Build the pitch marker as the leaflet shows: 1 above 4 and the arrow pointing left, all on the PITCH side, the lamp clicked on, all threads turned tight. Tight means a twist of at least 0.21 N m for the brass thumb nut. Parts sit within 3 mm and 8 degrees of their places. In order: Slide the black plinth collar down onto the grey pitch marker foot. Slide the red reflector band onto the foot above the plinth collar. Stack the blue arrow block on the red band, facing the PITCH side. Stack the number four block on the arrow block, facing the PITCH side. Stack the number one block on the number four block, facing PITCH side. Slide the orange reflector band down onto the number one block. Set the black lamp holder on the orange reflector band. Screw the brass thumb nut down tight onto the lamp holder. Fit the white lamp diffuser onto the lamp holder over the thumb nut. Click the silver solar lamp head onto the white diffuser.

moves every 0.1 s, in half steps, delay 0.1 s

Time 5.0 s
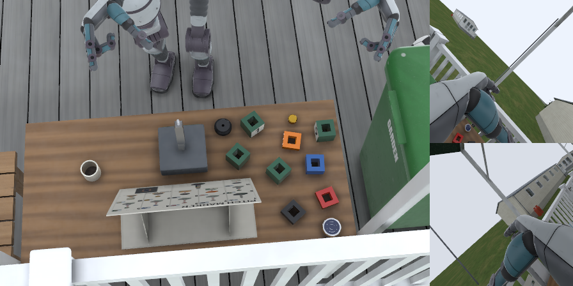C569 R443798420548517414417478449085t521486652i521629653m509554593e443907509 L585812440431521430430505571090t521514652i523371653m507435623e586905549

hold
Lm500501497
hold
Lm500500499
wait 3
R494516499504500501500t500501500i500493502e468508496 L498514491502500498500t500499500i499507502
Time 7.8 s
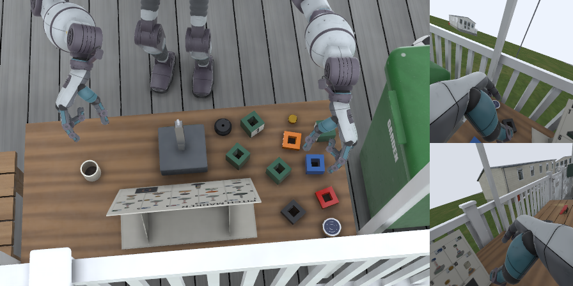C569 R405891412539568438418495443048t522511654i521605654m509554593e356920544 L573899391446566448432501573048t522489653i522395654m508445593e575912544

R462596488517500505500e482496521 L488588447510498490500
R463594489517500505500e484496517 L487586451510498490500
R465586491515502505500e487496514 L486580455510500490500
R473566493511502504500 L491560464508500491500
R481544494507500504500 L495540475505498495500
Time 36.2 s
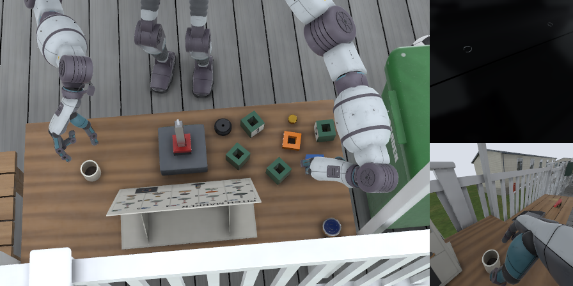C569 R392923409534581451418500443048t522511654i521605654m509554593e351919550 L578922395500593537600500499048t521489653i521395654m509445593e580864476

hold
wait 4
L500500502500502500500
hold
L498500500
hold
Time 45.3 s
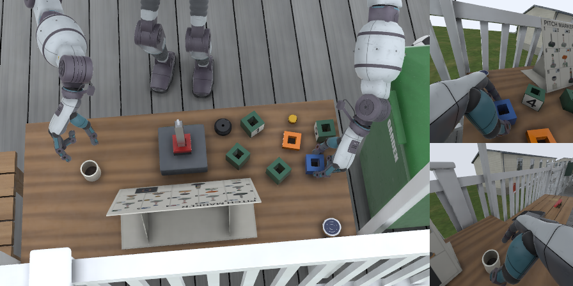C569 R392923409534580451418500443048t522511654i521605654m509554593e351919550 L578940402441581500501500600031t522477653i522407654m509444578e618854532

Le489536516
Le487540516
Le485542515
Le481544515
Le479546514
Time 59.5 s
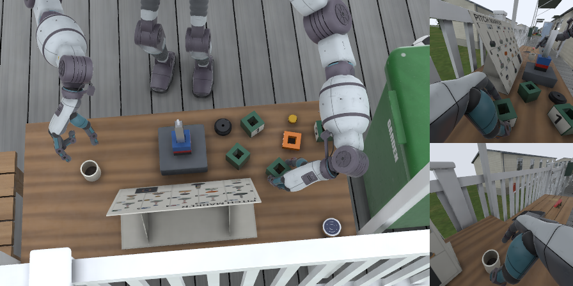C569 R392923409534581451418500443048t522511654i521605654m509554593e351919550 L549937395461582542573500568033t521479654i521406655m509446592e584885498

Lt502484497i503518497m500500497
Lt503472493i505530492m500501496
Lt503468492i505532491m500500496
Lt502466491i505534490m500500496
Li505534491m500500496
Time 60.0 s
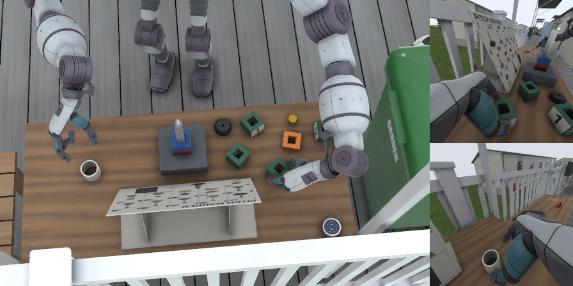C569 R392923409534581451418500443048t522511654i521605654m509554593e351919550 L549937395461582542573500568030t522478653i522408654m509446588e584885498

Lm500500496
L502498500m500500496
Lt503469492i504533491m500500496
Lt503470493i504532492m500500496
Lt503472493i504530492m500499497
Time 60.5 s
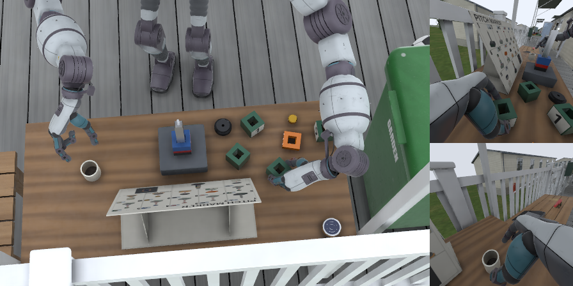C569 R392923409534581451418500443048t522511654i521605654m509554593e351919550 L549937395461582542573500568030t521477653i522407655m509446581e584885498

Lt503472494i504529493
Lt503473494m500498499
L500490500i504528493
L500472500t503474494
L493450503500496500500
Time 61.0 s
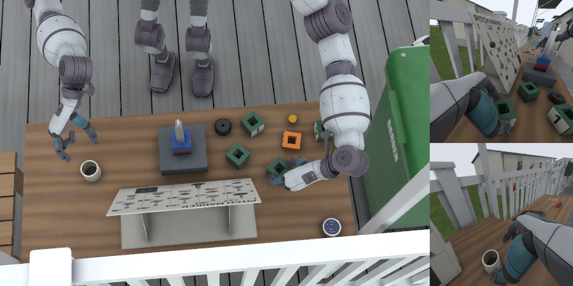C569 R392923409534581451418500443048t522511654i521605654m509554593e351919550 L549936395461582542573500568031t521477653i522407655m509444579e584885498

L482430507500490500500
L466422516500482500500t502472494i503530493
L448424525500474500500e545494560
L439428529500470502500
L435426530500468502500
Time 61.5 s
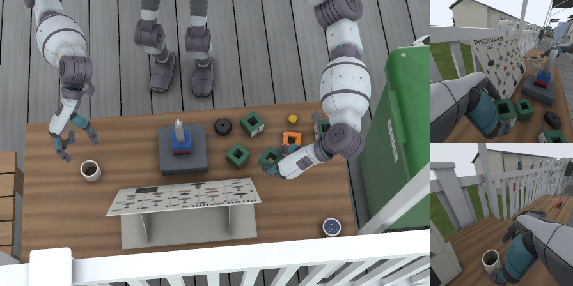C569 R392923409534580451418500443048t522511654i521605654m509554593e351919550 L538915400455582534560499580031t522478653i522408655m509444579e595882511

L433426530500468502500
L433426528500468502500
L435428528500468502500t502473494i504528493
L435426530500468502500
L435426530500468502500
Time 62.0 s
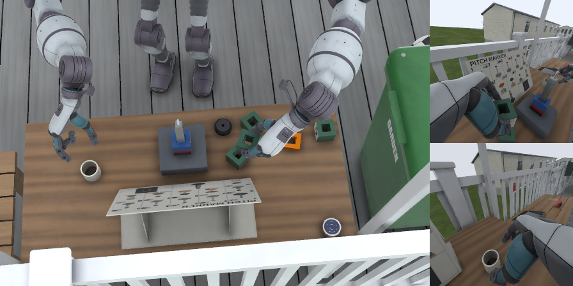C569 R392923409534580451418500443048t522511654i521605654m509554593e351919550 L522897406447582521536499593031t522478653i522408655m509444579e602878521

L433426530500468502500
L433426530500470502500
L433426530500470502500
L436430526500470502500
L442438523500474502500
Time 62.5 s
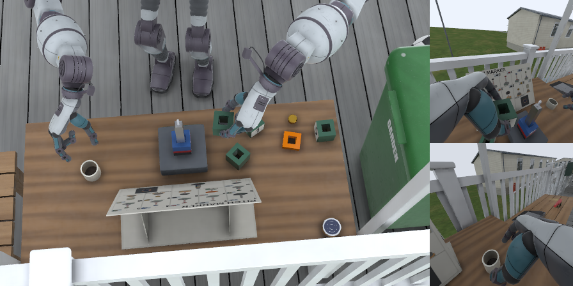C569 R392923409534581451418500443048t522511654i521605654m509554593e351919550 L503877414443582504507500600031t522478653i522408655m509444579e605874522

L453450519500480500500
L467466514500486500500
L482480509500492500500
L493492505
hold
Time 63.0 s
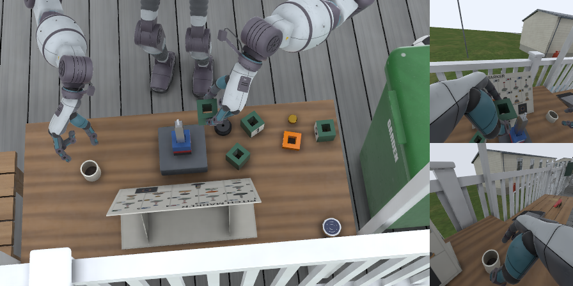C569 R392923409534581451418500443048t522511654i521605654m509554593e351919550 L494867418443582496492500600031t522478653i522408655m509444579e601876515

hold
hold
L480500496
L456500495500498500500
L428502492
L411504489
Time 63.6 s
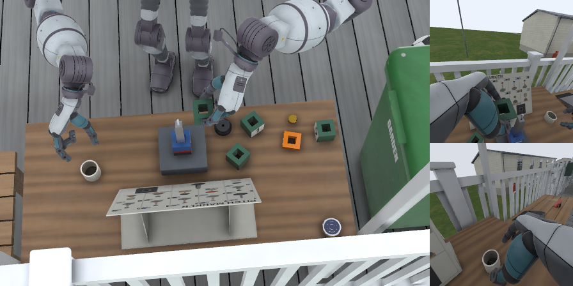C569 R392923409534581451418500443048t522511654i521605654m509554593e351919550 L490867417443582496492500600031t522478653i522408655m509444579e598879511

L420516491
L444530495
L474540499
L494542501
L502538502
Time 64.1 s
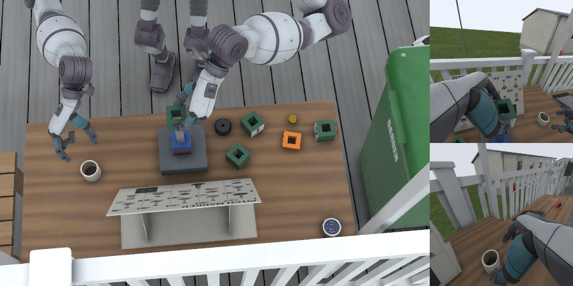C569 R392923409534581451418500443048t522511654i521605654m509554593e351919550 L473873415443582495492500600031t522478653i522408655m509444579e584887502

L500534502
L498540500
L498552500
L502576500
L502592500
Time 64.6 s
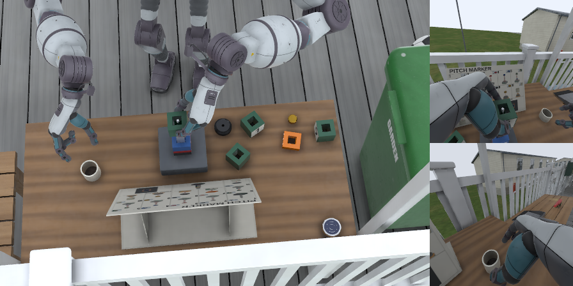C569 R392923409534581451418500443048t522511654i521605654m509554593e351919550 L473884415443582495492500600031t521478653i522408655m509444579e585892508

L500590502
L500572502
L500550502
L500530500
L500514500
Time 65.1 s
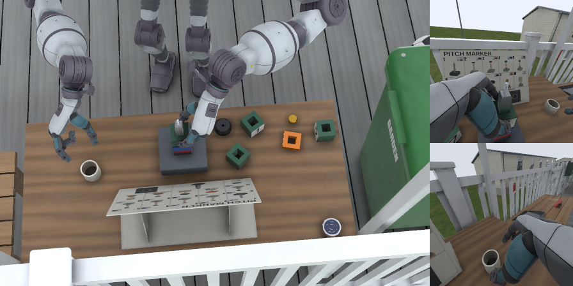C569 R392923409534581451418500443048t522511654i521605654m509554593e351919550 L473906415442582495492500600031t521478653i522408655m509444579e584898519

hold
hold
Lt501479496i503521495
L498502500500500498500t500493499i501507499
Lt500501500i500499500
hold
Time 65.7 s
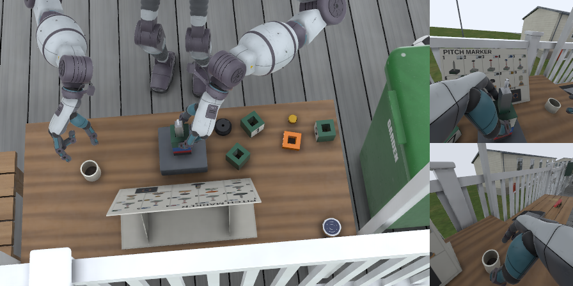C569 R392923409534581451418500443048t522511654i521605654m509554593e351919550 L473906415443582495492500600032t522478653i522407654m509444579e584898519

hold
L502502500500500502500t500501500i500499500
L510496502t500503500i500497500
L518486501t500506500i500493500m500501504
L534472503t500508500i500491500m500502508
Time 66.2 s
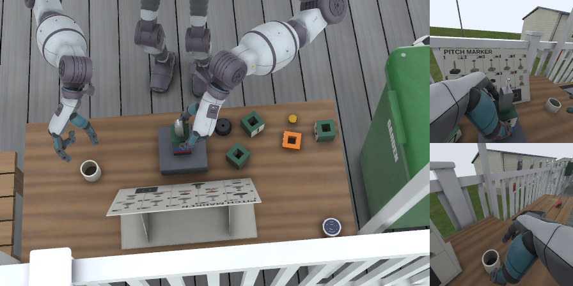C569 R392923409534581451418500443048t522511654i521605654m509554593e351919550 L474906415442581495492500600037t522482653i522404655m509444579e585898519

L550466504i500493500m500502509
L566470505500506500500m500500508e566438517
L576480507502516502500m500500506e581420526
L576502509503526505500
L568522507503532507500
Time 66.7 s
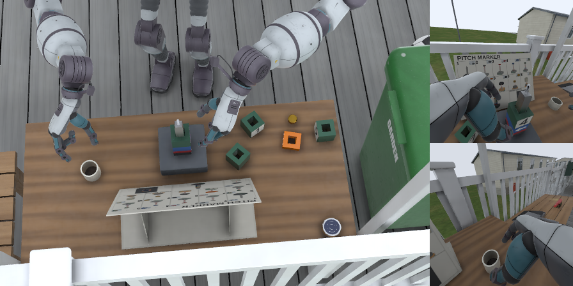C569 R392923409534580451418500443048t522511654i521605654m509554593e351919550 L490899417442581500499500600048t522489653i521396655m509446591e599885524

L564534504501536506500
L562534504501536506500m500499501
L562534504503534507500
L562534506503534507500
L562534506503536507500
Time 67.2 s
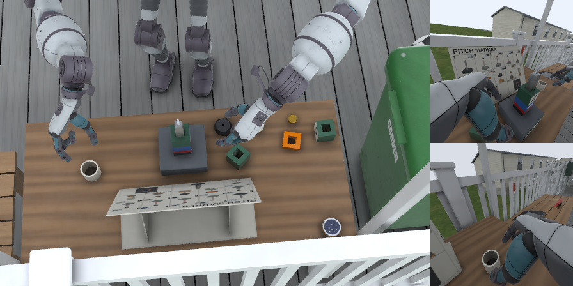C569 R392923409534580451418500443048t522511654i521605654m509554593e351919550 L507908420441578520531499595048t522489653i522396655m509445593e611868528

L562536506505536507500
L560536506505536507500
L558536507505536505500
L558534507505538505500
L556534507505538505500
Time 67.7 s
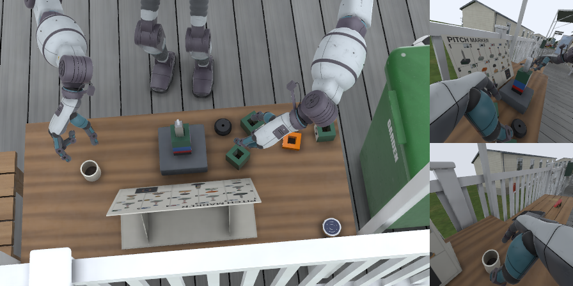C569 R392923409534581451418500443048t522511654i521605654m509554593e351919550 L523917422447574540560500580048t522489653i521396655m509445593e608872527

L552532504506534503500
L546528505506530503500
L534520505504524501500
L522514504504516501500
L512508502502508500500
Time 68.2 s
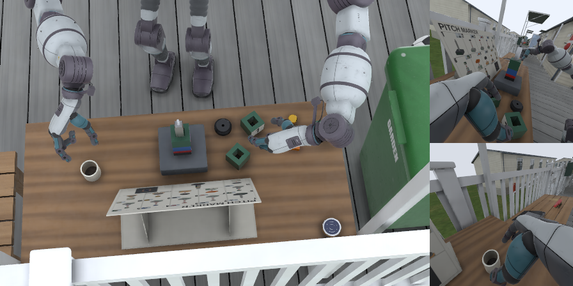C569 R392923409534581451418500443048t522511654i521605654m509554593e351919550 L536923424456571555579501562048t522489653i521396655m509445593e602877518

hold
L500500502500502498500
hold
L498502502
L492514509
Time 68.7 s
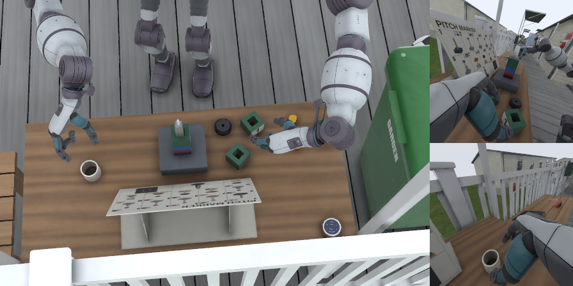C569 R392923409534581451418500443048t522511654i521605654m509554593e351919550 L537924424458571557580500559048t522489653i521396655m509445593e601878516

L486526520
L480536529500500498500
L475542534
L475544536
L480538531t500498500i500502500
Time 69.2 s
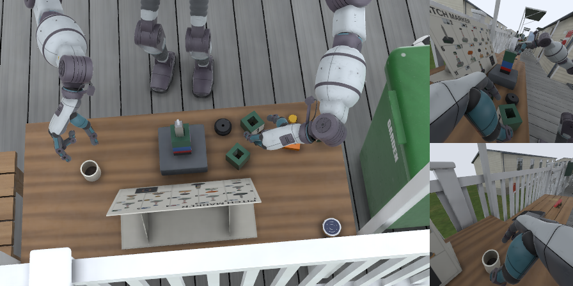C569 R392923409534581451418500443048t522511654i521605654m509554593e351919550 L532933431459571557581499559048t522489653i521396655m509445593e601880521

L486526522500502500500t500494500i500505500
L491516515t500491500i500509500
L495508507500500500500t500489500i500510500
Lt500489500i501511500
L500500500t500498500i500504500
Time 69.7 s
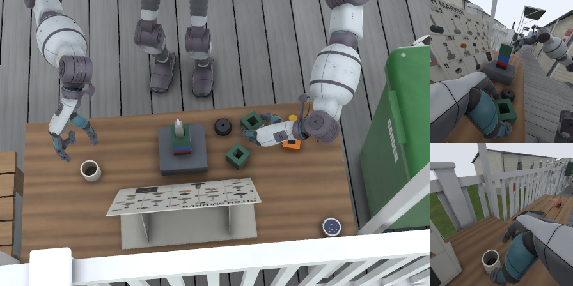C569 R392923409534581451418500443048t522511654i521605654m509554593e351919550 L529938436459571557581499559034t522479653i521405655m509445593e601882524

Lt501487498i502514498m500501497
Lt502474494i504526494m500501496
Lt503468492i505532491m500501496
Lm500500496
Lt503466491i505535490m500500496
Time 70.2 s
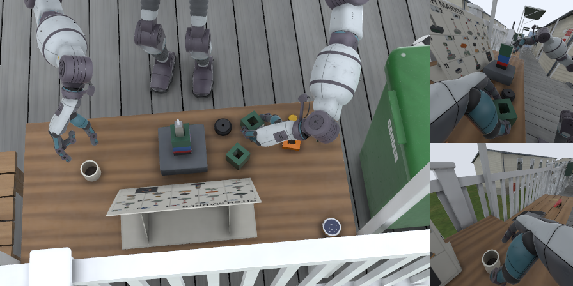C569 R392923409534581451418500443048t522511654i521605654m509554593e351919550 L529938435459571557581499559030t522477653i522407654m509446588e601882524

L500496500m500500496
L500480500i505534491m500500496
L500460498500498500500t503467492i505533491m500500496
L500444492500490500500t503469492i505532492m500500496
L498438487500480500500t503470493i505531492
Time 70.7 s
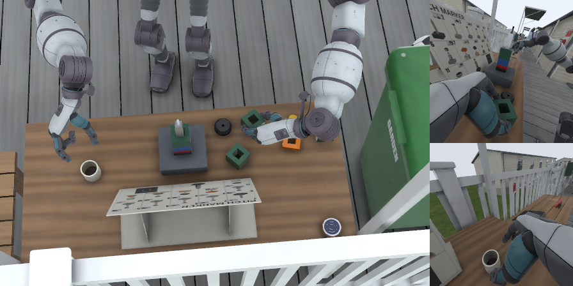C569 R392923409534581451418500443048t522511654i521605654m509554593e351919550 L529932435458571557580499560030t522477653i522407654m509446582e602880525

L498446481500472500500t502471493i504529493m500499498e530466526
L496458479500464502500t502472493e530468532
L496466477500462502500t502473494i504528494m500498498
L496468477500462500500m500499499
L496464477498460500500
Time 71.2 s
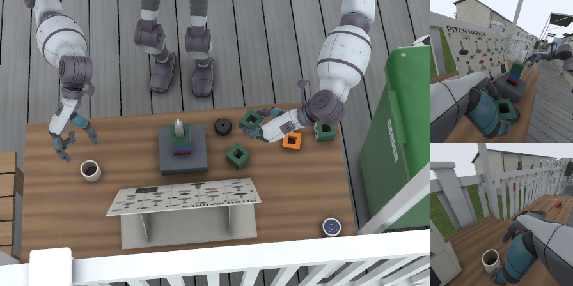C569 R392923409534581451418500443048t522511654i521605654m509554593e351919550 L527919429444571542559499580031t522477653i522407655m509444579e610872531

L496464479498460500500
L496466479500462502500t502474494i504527493
L496466477498462502500
L496466477498460500500
L494466478498460500500t502472494i504528493
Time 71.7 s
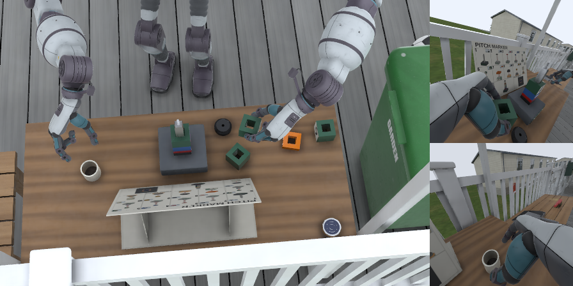C569 R392923409534580451418500443048t522511654i521605654m509554593e351919550 L526910422432571520527499596031t522477653i522407654m509444579e617861539

L494464478498462500500t502471493i504529493
L492466480500464500500e520432494
L492468480500464500500e505484505
L489470484498464500500e492536519
L487468485498464500500e479578526
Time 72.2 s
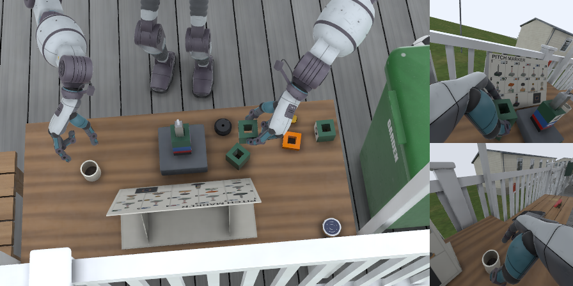C569 R392923409534581451418500443048t522511654i521605654m509554593e351919550 L523901415430571496493499600031t522477653i522408654m509444579e622846539

L484462487498462500500
L480462490498460498500
L475464493500460498500
L470462498500462498500
L467462502500462498500
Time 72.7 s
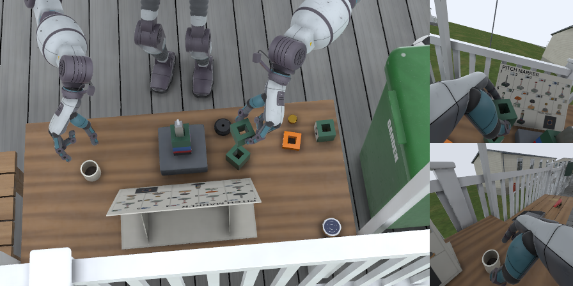C569 R392923409534581451418500443048t522511654i521605654m509554593e351919550 L519891412436571472459499591031t522477653i522408654m509444579e613871544

L467460504498462498500
L465460503498462498500
L463462503500462498500e430564431
L461462503502462498500e424556418
L461462503500462498500e418550411
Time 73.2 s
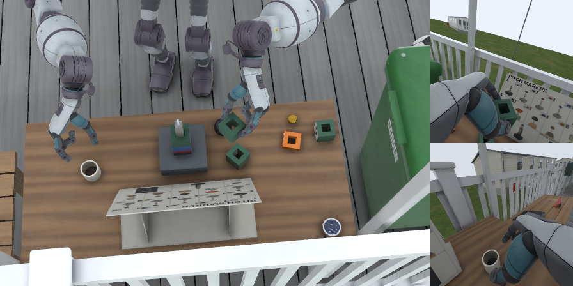C569 R392923409534581451418500443048t522511654i521605654m509554593e351919550 L510880412450571450430500571031t522477653i522408654m509444579e596892533

L461462503500462498500e411544405
L461462503502462498500e404536400
L461460503502462498500
L465470503500470498500e390538427
L472482507503480496500e376560470
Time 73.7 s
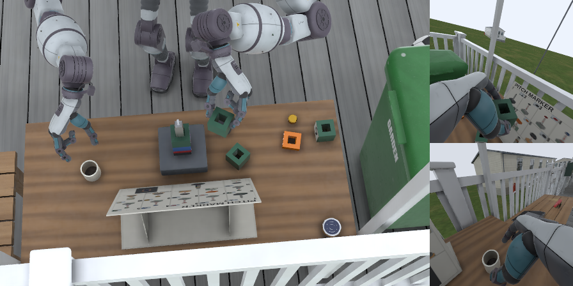C569 R392923409534581451418500443048t522511654i521605654m509554593e351919550 L502869412470570435410500543031t522477653i522408654m509444579e572903509

L476490508502488498500e357572501
L478492508500490498500e342574516
L482498509502488498500e345562521
L482496507502486498500e376536510
L478494508500486498500e397520504
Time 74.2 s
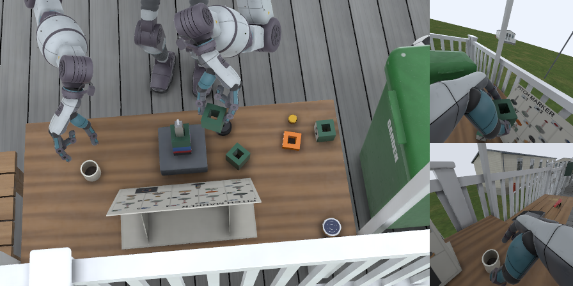C569 R392923409534581451418500443048t522511654i521605654m509554593e351919550 L498866414478571433405500531031t522477653i522408654m509444579e535920508

L466496520500484498500e375522512
L453496532500480498500e353520524
L441496541500476498500e351512532
L428500553500474498500e355506545
L420506566502474498500e360502560
